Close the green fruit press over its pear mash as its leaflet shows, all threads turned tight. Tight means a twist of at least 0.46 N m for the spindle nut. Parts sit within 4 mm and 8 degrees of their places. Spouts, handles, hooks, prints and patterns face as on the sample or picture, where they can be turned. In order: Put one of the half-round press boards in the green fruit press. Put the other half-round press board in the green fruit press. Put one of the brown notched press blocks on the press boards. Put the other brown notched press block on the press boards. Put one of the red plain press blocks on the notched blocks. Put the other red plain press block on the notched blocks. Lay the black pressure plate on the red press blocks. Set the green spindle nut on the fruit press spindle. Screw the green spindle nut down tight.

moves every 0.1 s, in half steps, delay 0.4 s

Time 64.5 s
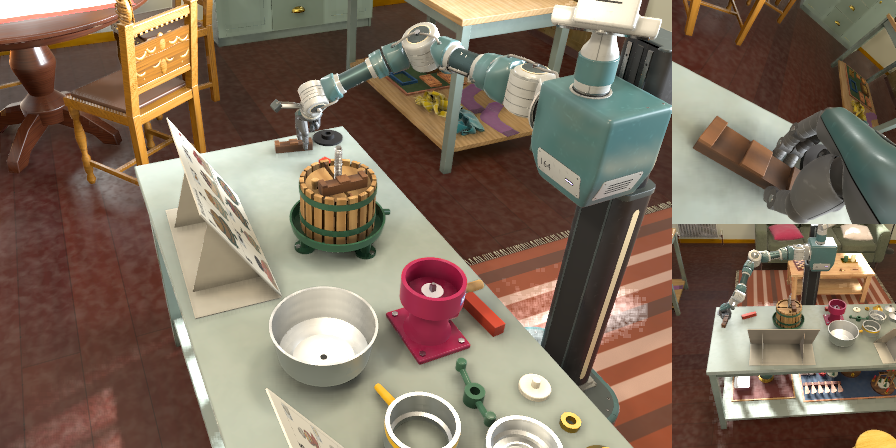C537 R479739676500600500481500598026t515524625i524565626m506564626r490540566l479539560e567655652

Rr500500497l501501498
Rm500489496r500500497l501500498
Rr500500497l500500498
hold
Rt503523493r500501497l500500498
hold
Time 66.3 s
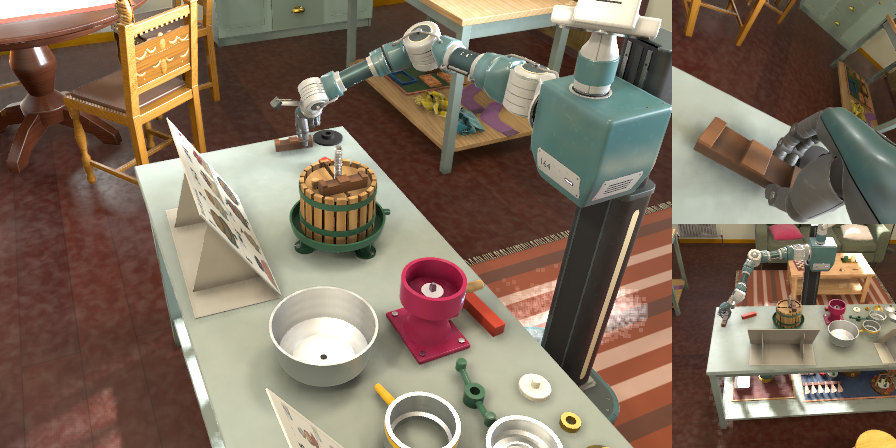C537 R479738676500600500481500598022t515527624i523564626m506565625r490543556l478542551e568655652

R508464500
hold
hold
hold
R508498498
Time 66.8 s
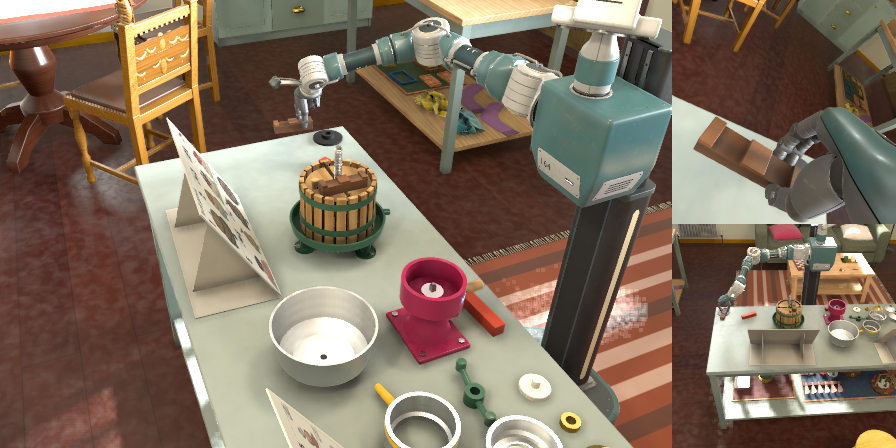C537 R479722676500600500481500598022t515527624i523564626m506565625r490543556l478542551e573653655

hold
R508494500
R508486500e448484463
R510474500e448470463
R510462500e446456463
R510452500e446448463
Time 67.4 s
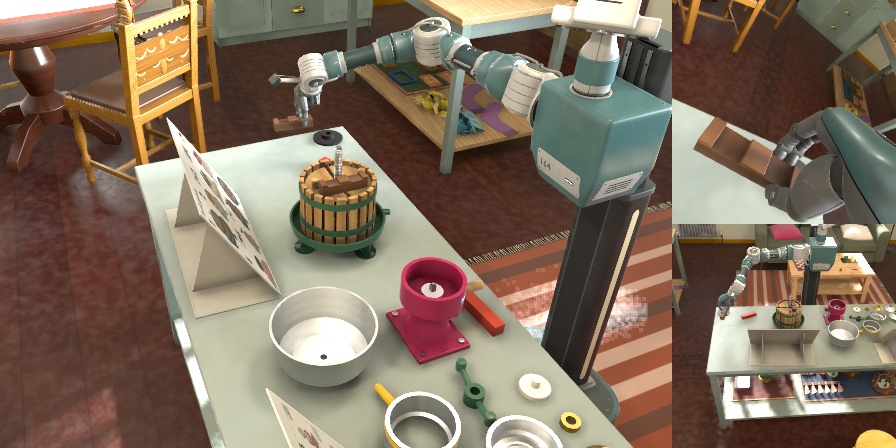C537 R479721676500600500481500598022t515527624i523564626m506565625r490543556l478542551e573653656

R508442500e448444463
R508440500e448444463
R508442500e446446461
R508456500e444452461
R508460500e444454461
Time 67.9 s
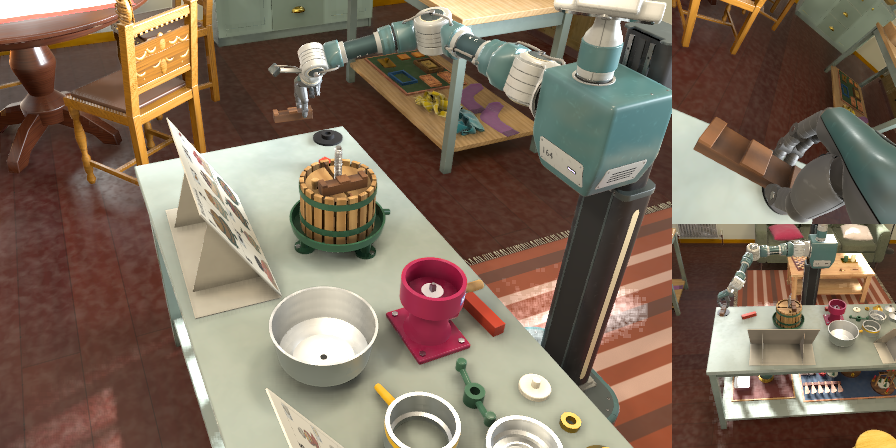C537 R479712676500600500481500598022t515527624i523564626m506565625r490543556l478542551e573646656

R510458500e444452461
R510458500e444452461
R510458500e444452461
R510458500e443450459
R510458500e442452461
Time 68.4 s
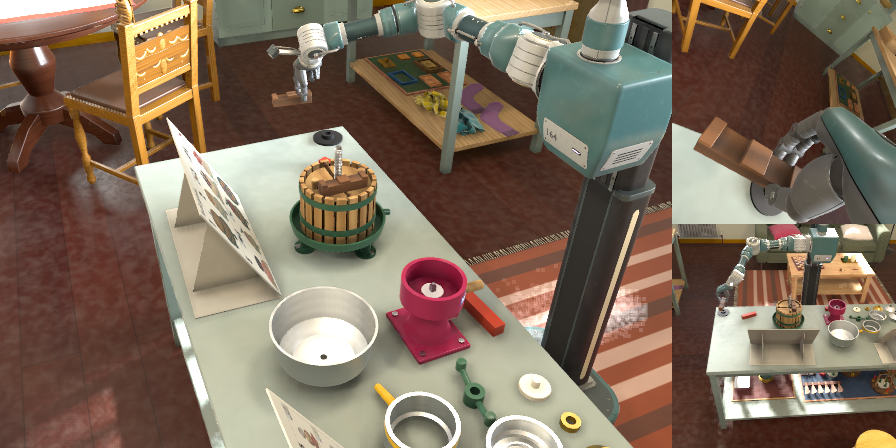C537 R479700676500600500481500598022t515527624i523564626m506565625r490543556l478542551e574635656

R508458502e443452459
R510458502e443452459
R510462500e441454459
R510464500e441456459
R510464500e441456459
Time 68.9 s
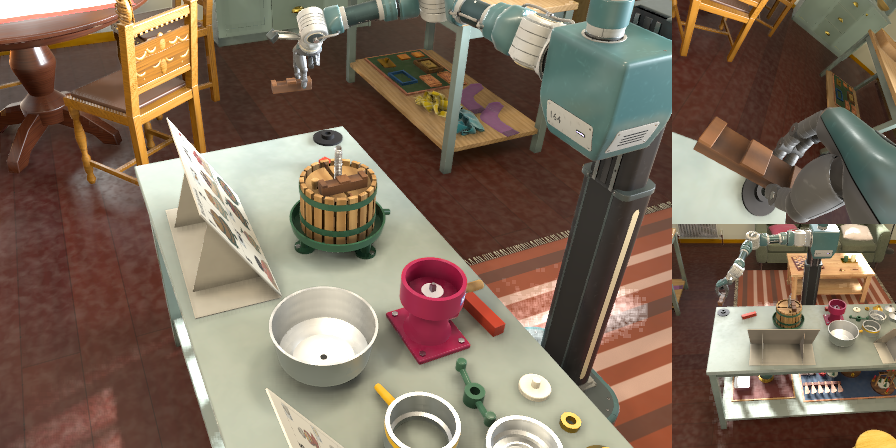C537 R479690676500600500481500598022t515527624i523564626m506565625r490543556l478542551e574625656

R510462502e441454459
R510464500e439452457
R510474500e437454455
R510484500
hold
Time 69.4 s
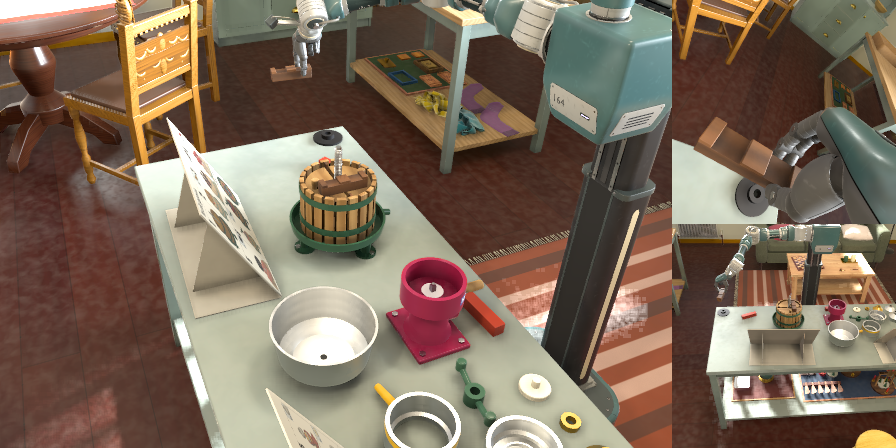C537 R479681676500600500481500598022t515527624i523564626m506565625r490543556l478542551e574616657

hold
hold
hold
R514498488
R518500474
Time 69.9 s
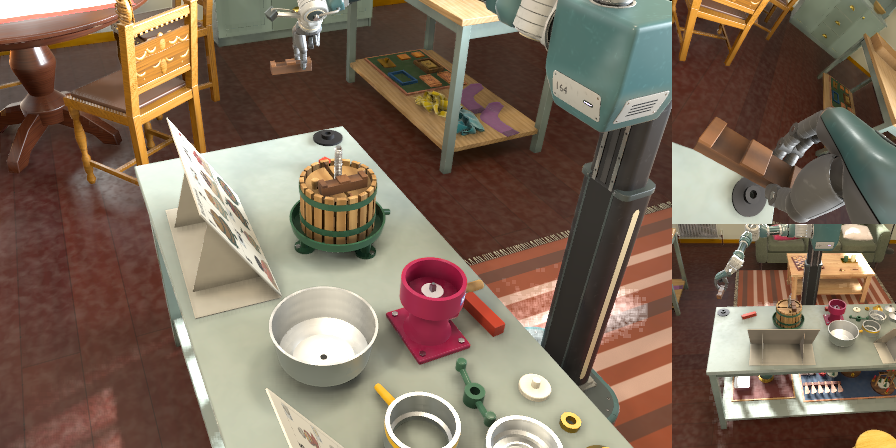C537 R479676676500600500481500598022t515527624i523564626m506565625r490543556l478542551e574609656

R525504446500498500500
R531506424500496500500
R537508404500494498500
R539508396500494498500
R539510392500494498500
R539512392500494500500e431480453
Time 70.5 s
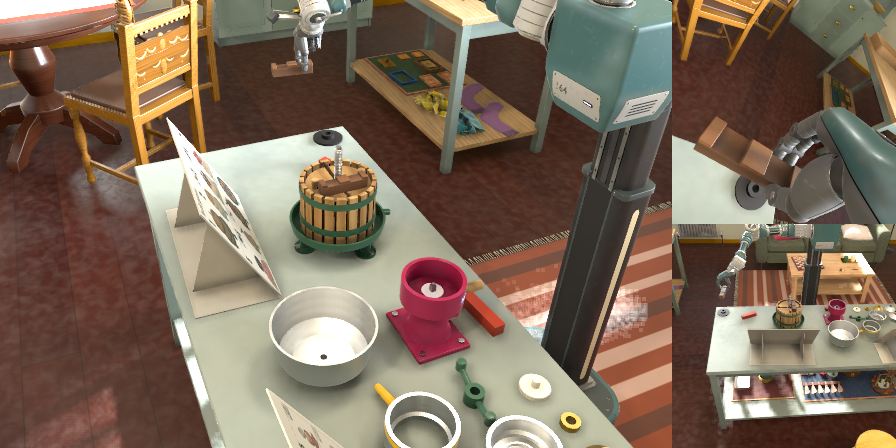C537 R481677671499600500480500598022t515527624i523564626m506565625r490543556l478542551e576610657

R537512390500492500500
R537510390
R539512392500494498500
R537510392498494498500
R539510392498492498500
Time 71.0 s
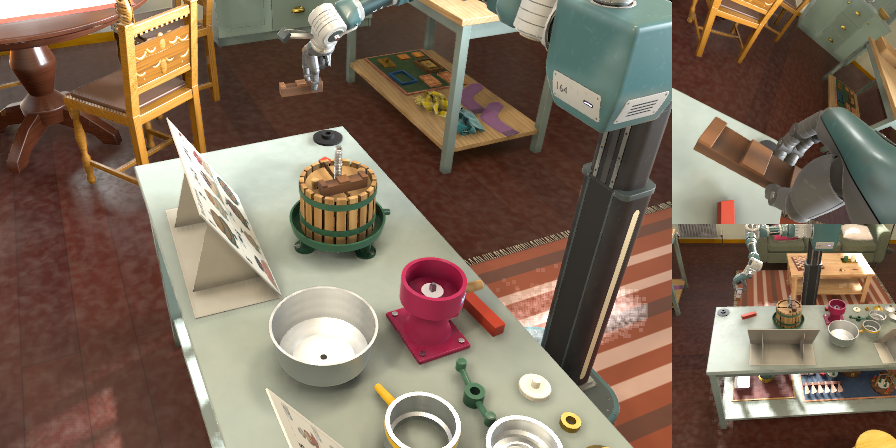C537 R488679644499600501475499597022t515527624i523564626m506565625r490543556l478542551e575610657

R537510392500494498500e409488419
R537510392500494500500e407488411
R535510392500494500500e409490405
R537510392500494500500
R537510392500494498500
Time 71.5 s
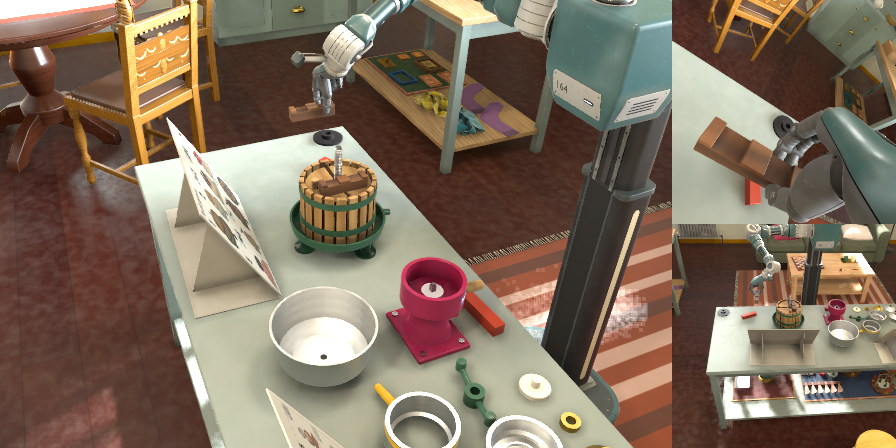C537 R496682616500600501470499595022t515527624i523564626m506565625r490543556l478542551e567608651

R535510398500494498500
R531512412498494498500
R523516442498496500500
R514520470
R508514492
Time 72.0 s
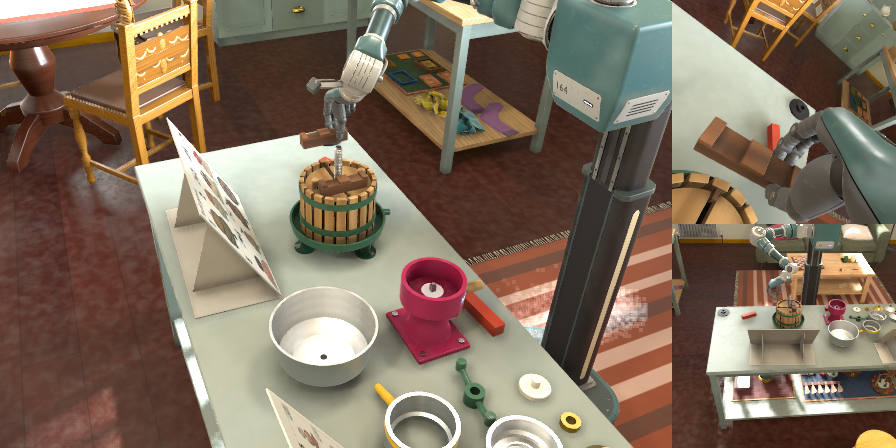C537 R504685589500600501465499594022t515527624i523564626m506565625r490543556l478542551e552606637

R506506500
hold
hold
hold
R506508498500500502500
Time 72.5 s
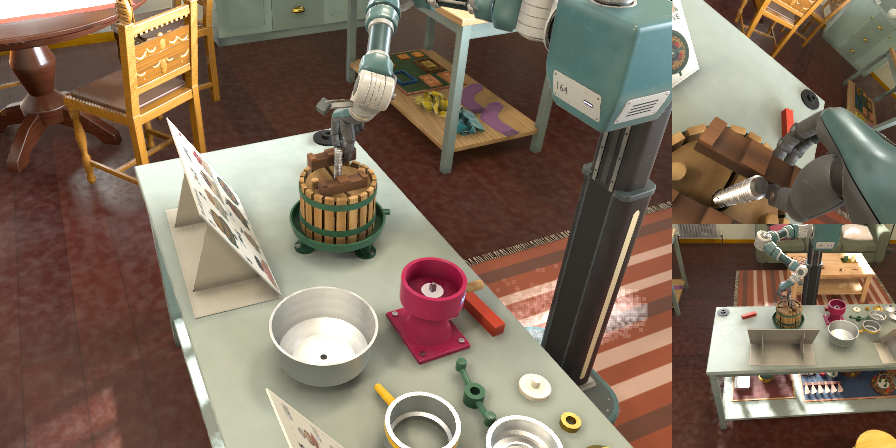C537 R508688575500600501462499593022t515527624i523564626m506565625r490543556l478542551e545608626

R508518496498502504500
R510528494
R508532496498502502500
R506532498
R506526500e479510458
R506518500e481512460
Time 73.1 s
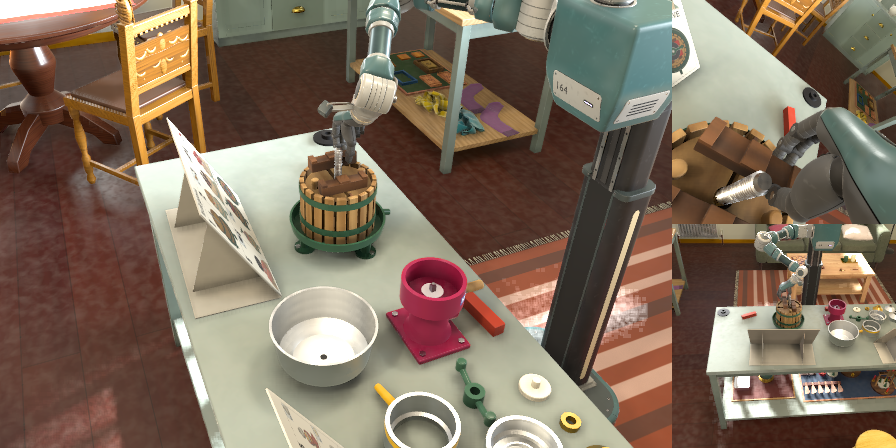C537 R508691574499600499463500593022t515527624i523564626m506565625r490543556l478542551e545608626

R504512500e482514464
Re482510464
hold
R504502500
hold
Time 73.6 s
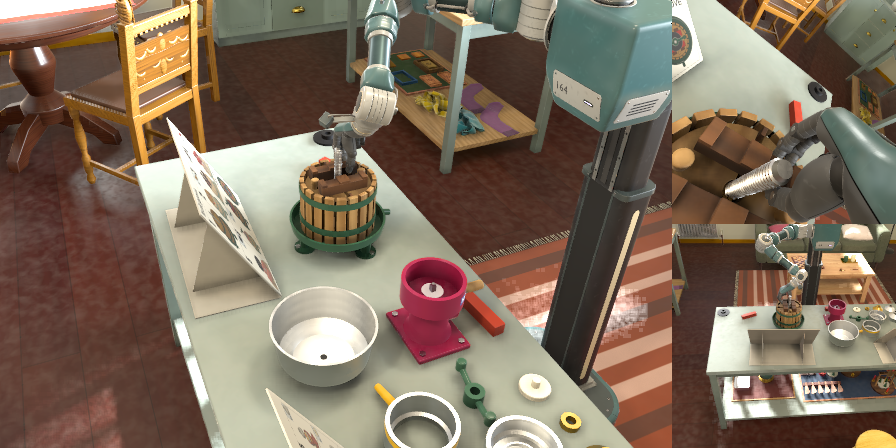C537 R509697574498600499464500593022t515527624i523564626m506565625r490543556l478542551e543611624

hold
Rt502512497i500493498m499495498
Rt500499500i500499500m500499500
Ri500501500m500501500
Rt500499500i499502500m500502500
Rt500499500i500503500m500503500
Rt500498500i500503500m500503500
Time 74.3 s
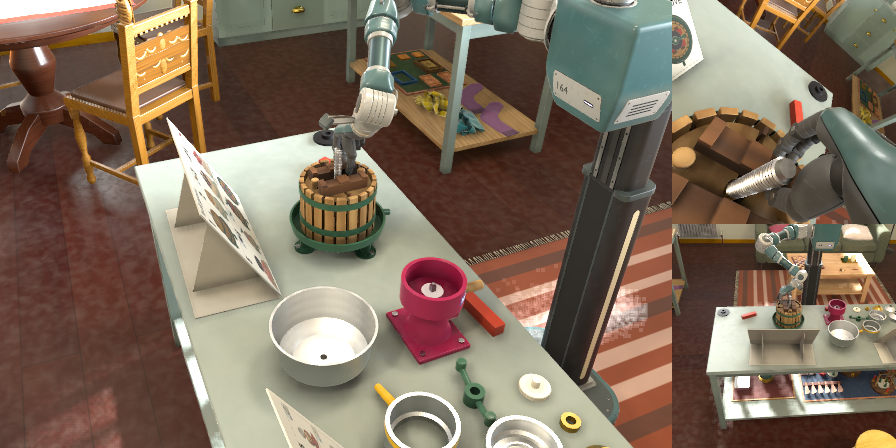C537 R509698574498600499464500593023t515526624i524564626m506565625r490543556l478542551e543611624

Rt500497500i500505500m500504500r500498504l501498502
Rt500499500r500499503l500499503
Rr500498507l501498505
Rr500500504
R504494502r500500504l500500502
R504484502r500500502l500500502
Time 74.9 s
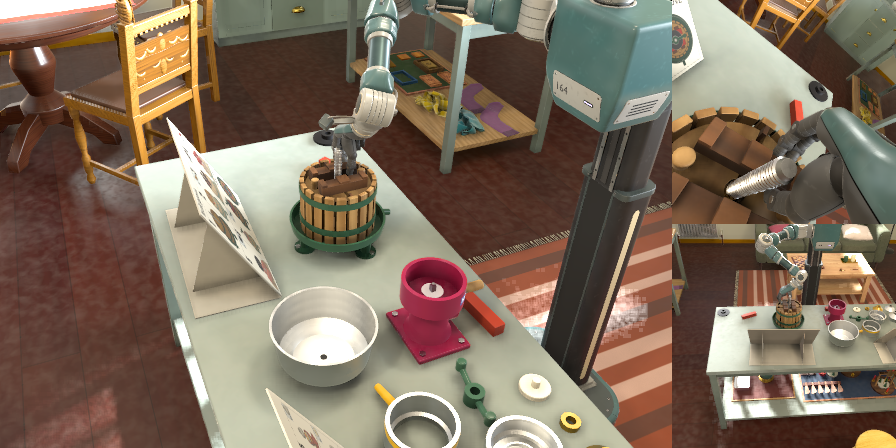C537 R509698574498600499464501593030t515523625i524568626m506568625r490543556l478542551e543611624

R506468500r500500502
R506452498l500500502
R518448486502508500500t500495500i500504500m500505500r500499501
R538458464502518502500r500499501
R557472443502528502500r500499501l501500501
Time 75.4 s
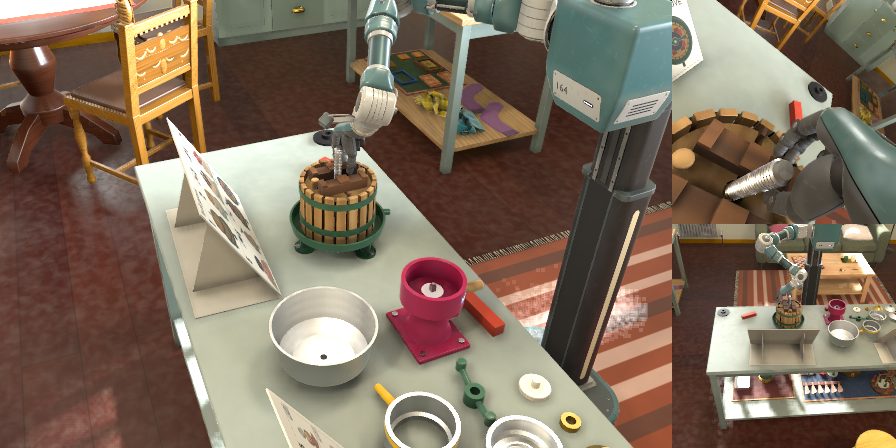C537 R509696574498600499464501593033t515522625i523571626m506571625r490541564l478540557e543610624

R565480433502532502500e459500401
R567486431502534502500l501499501e459482387
R567490433502534504500e466476382
R569500433502534504500e472480378
R569510433502534504500e479498386
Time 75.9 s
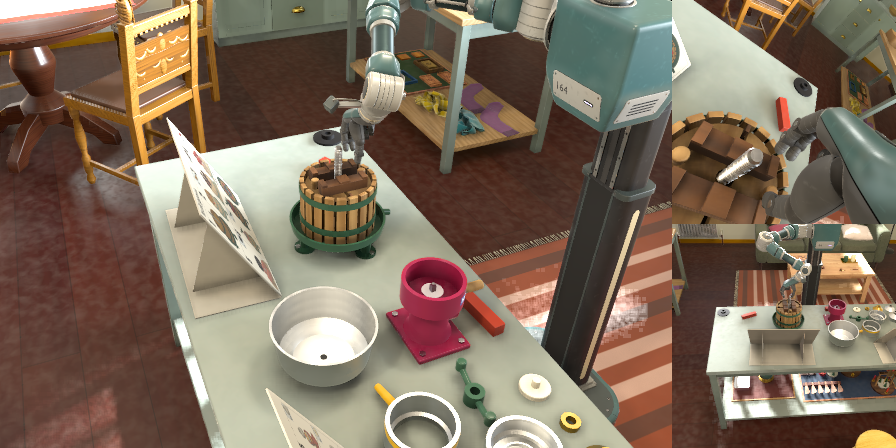C537 R514686568497600499474500597042t514518625i523575626m506575625r490540565l478540559e542607620

R567512431500534504500e485512394
R567518431500534504500e491528400
R567518431500534504500e495538406
R567520431500534504500e499544410
R569520431500534504500
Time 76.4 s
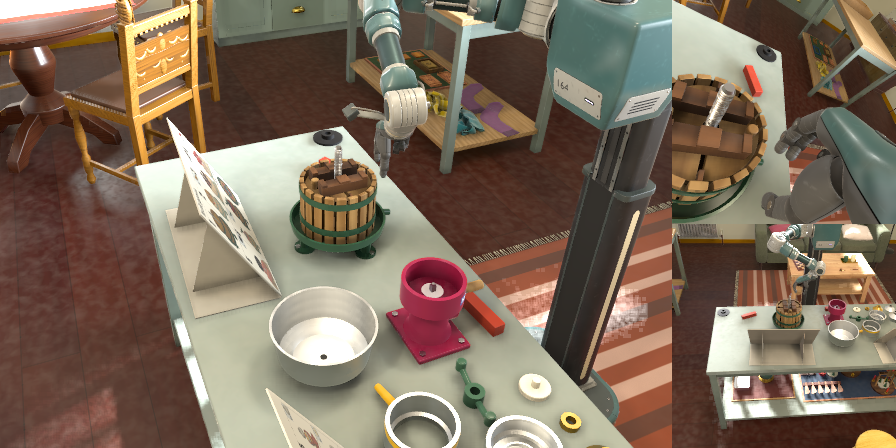C537 R530684550494600503503497600043t514518624i523575626m506576625r490540566l479539560e535601597

R569522431498532504500
R567520433498532504500
R567520433498532506500
R569520433500534506500
R569520431498534506500
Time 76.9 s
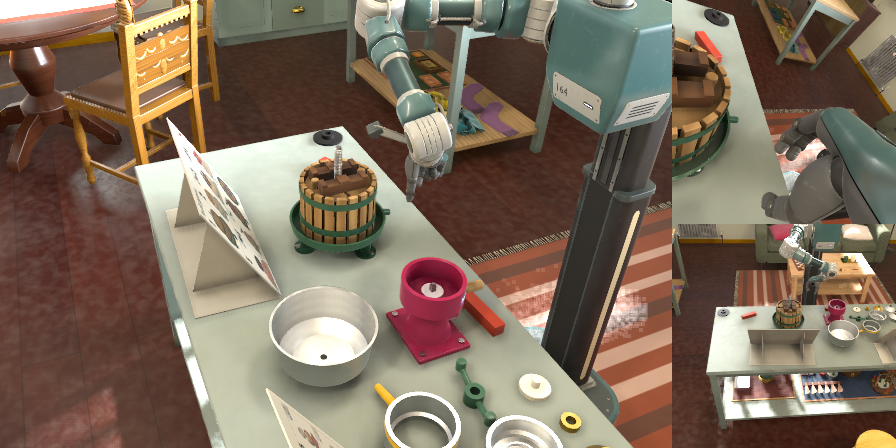C537 R544688535492600505530497595043t514518625i523575626m506576625r490540566l479539560e534607578

R567520431498534506500
R567520431498532506500e525546442
R567522431498532506500
R569526433498532506500
R565544437498530506500
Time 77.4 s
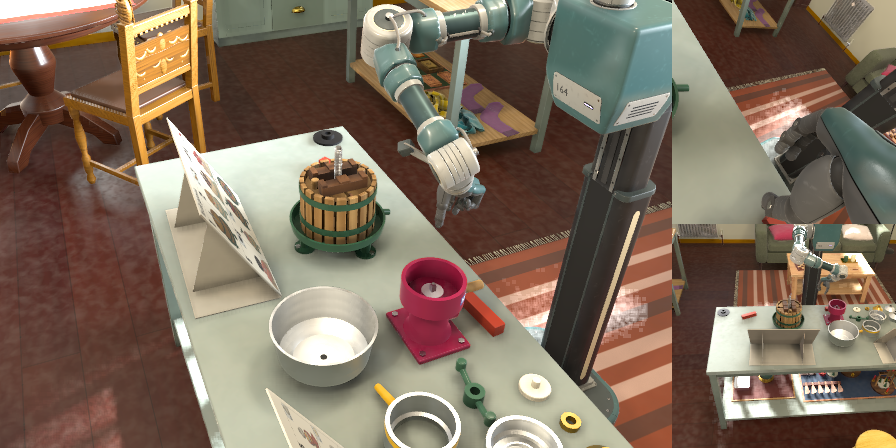C537 R562693516490599508559499581043t514518625i523575626m506576625r490540566l479539560e536615561

R557566443496526506500e541584459
R547590455496522506500e546616477
R538602464498518504500e556630487
R530602474498514504500e562620491
R522598484498510504500e562602495
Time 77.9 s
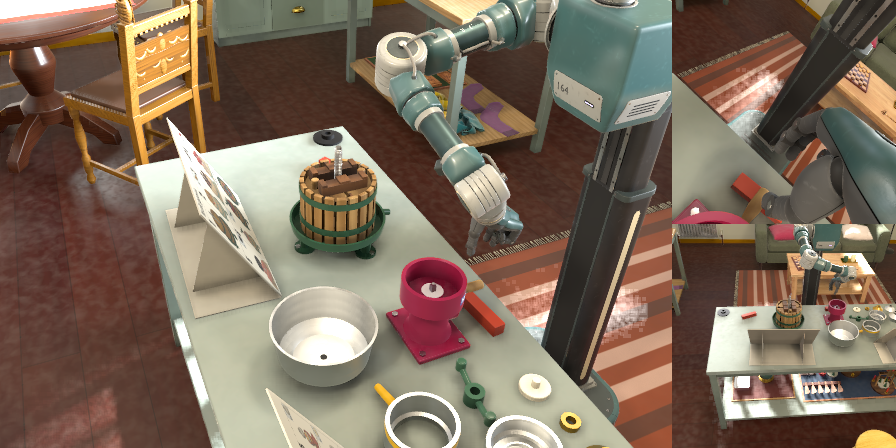C537 R577699498488599511579503561043t514518625i523575626m506576625r490540566l479539560e543624547

R514582494e556578493
R506558498e544554495
R504530500500500500500e530530492
R502512502
hold
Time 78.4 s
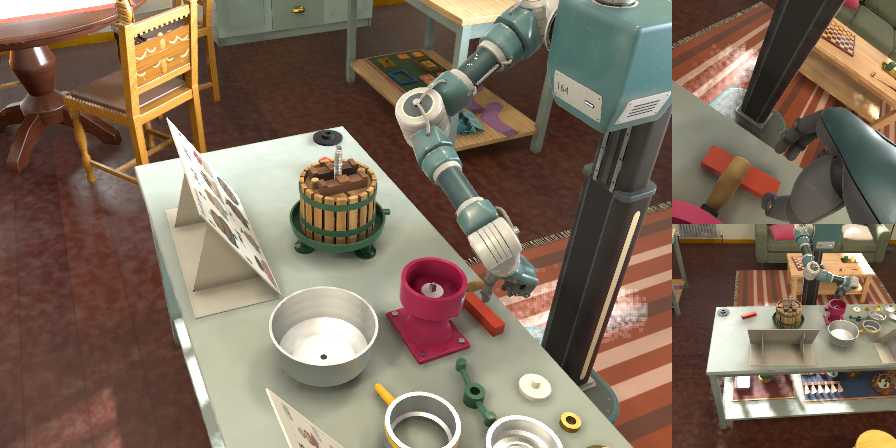C537 R585723489486598512588506548043t514517625i523575626m506576625r490540566l479539560e556651544

hold
hold
R502510500498502502500
R502518500
R502530500500502502500e524514484
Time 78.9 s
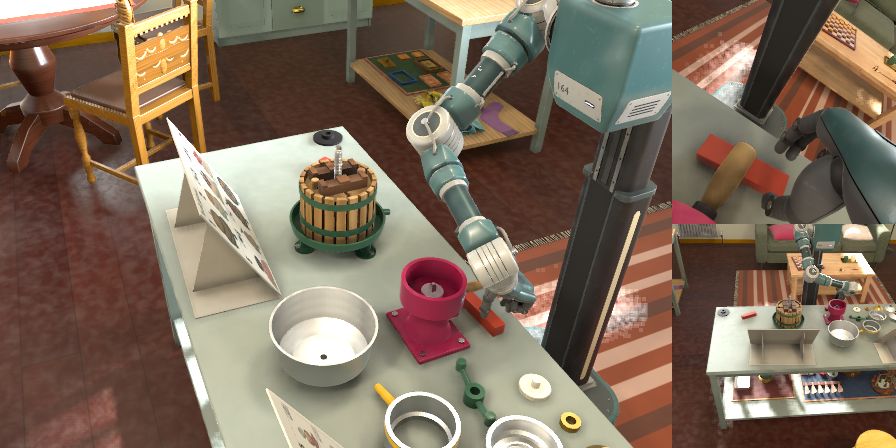C537 R586731489486598512588506547043t514518625i523575626m506576625r490540566l479539560e561660545

R502534500t501504500i500497500m500497500e534522482
R504532502t501505499i500497499m500498499
R504524502t501512498i500493499m500495499r500500498l500501498
R502514502t500502500i500498500m500499500r499500500l500501500
Rt500506499i500496499m500496499r500500499l500500499
Rt500495501i500503500m500501500r500500501l500499501
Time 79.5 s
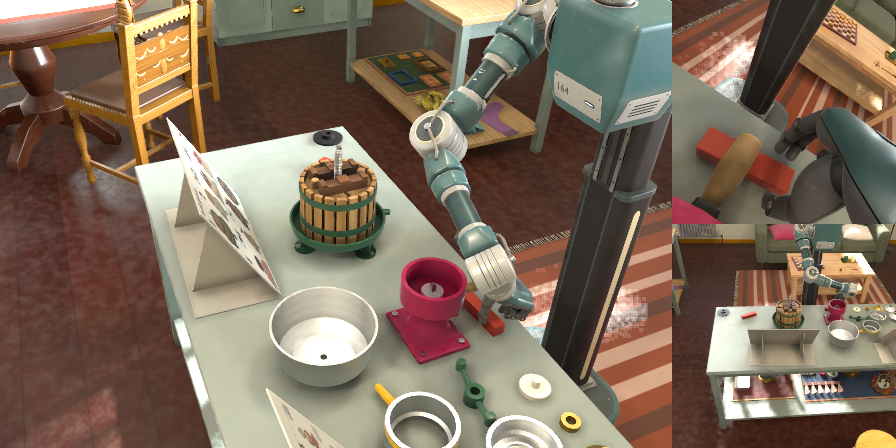C537 R585735488486598512589507546043t514518625i523575626m506576625r490540566l479539560e564663545

Rt500499501i500498501m500498501
Rt500502501i500497501m500497501
Ri500495500
Rt500505500i500493500m500495500
Rt499500500i500498500m500495500
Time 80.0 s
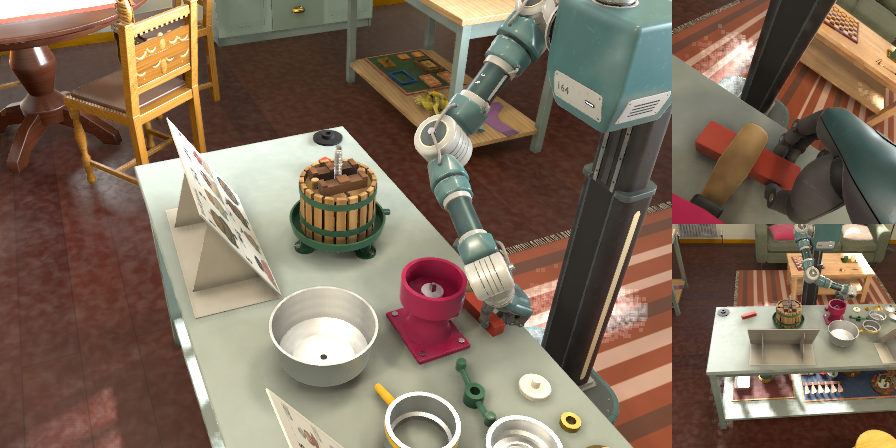C537 R586739488486598512588507546031t515525624i523570625m506571624r490540565l479539559e566664545

Rt500501500i500498500m500499500
Rt501511497i499495498m500497498r500500499l500501499
Rt502521494i499491497m500494497r500500497l501500498
Rt502526492i499488496m500490496l501500497
Rt502524492r500500497l501501497
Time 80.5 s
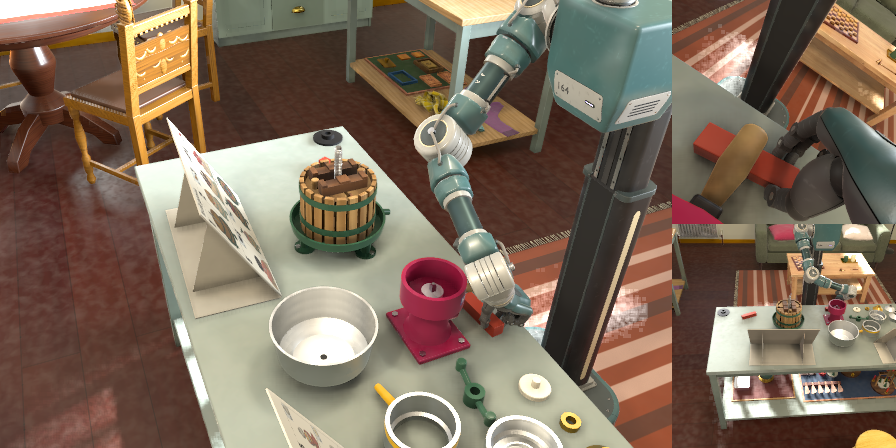C537 R586739488486598512589507546026t515525625i524566626m506566626r490540566l479539559e566664545

Ri498487496m499489496r500500497l501501497
Rr500500497
Rr500500497l500500498
hold
R506494502r500501497l500500498
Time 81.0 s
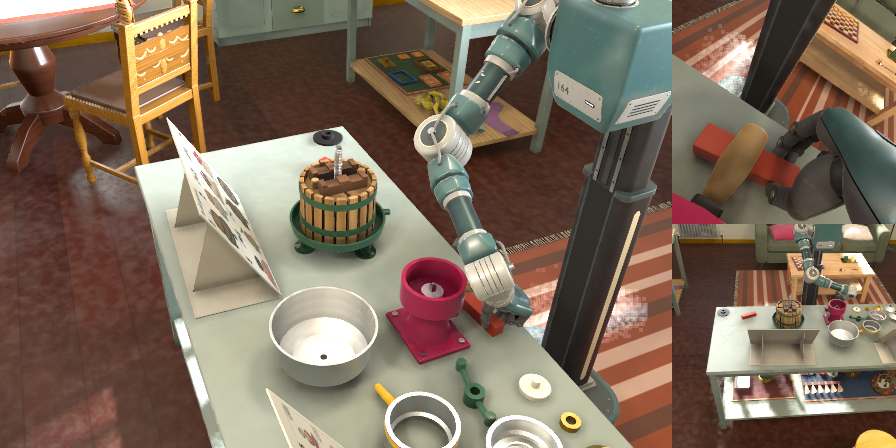C537 R585739488486598512589507546022t515528624i524565626m507566625r490540562l479540556e566664545

R508482502
R522474500
R546472497t503523493r499501499l500501499
R560464495
R556448497
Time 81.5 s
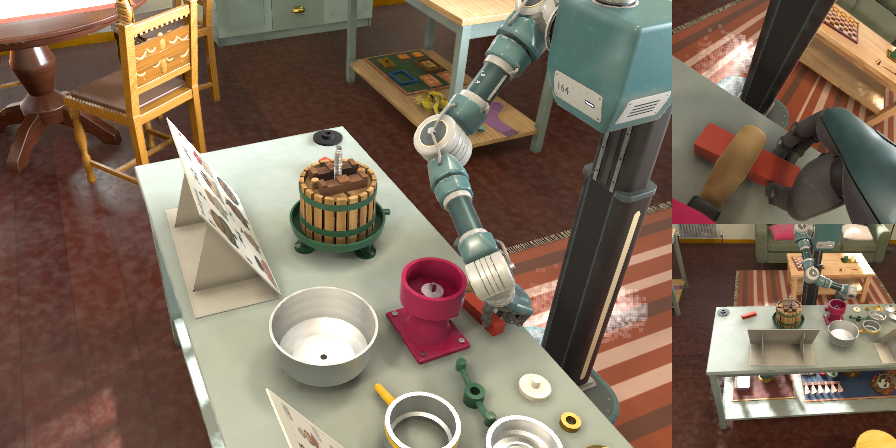C537 R586739488486598512589507546022t515528624i524566626m506566625r490540558l479540553e566664545

R534426502t503523492r500502499l500501499
R510406506
R484398516500502500500e452450505
R462402528502502498500e440438517
R443416539e432428529
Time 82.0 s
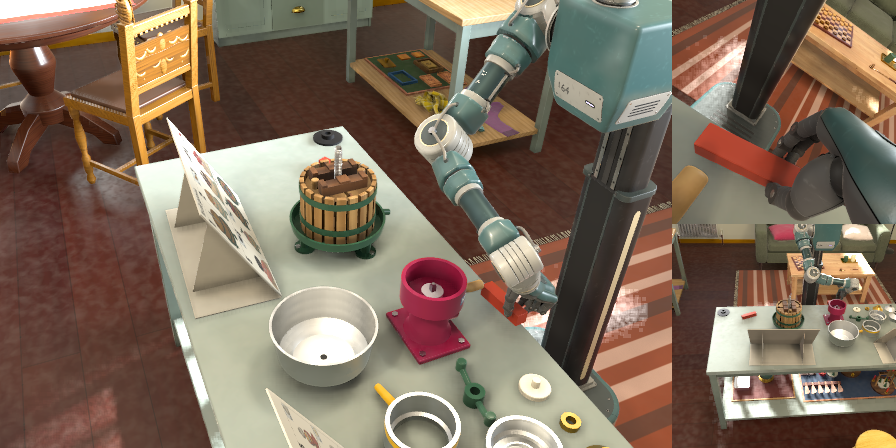C537 R596728487485598512588507546022t515528624i524566626m506566625r490541557l478541552e566664544

R429430549504502496500e431428541
R419442553e435428549
R415450557504502496500e443430555
R415454557504502496500e453438555
R415454557504502496500e459434553
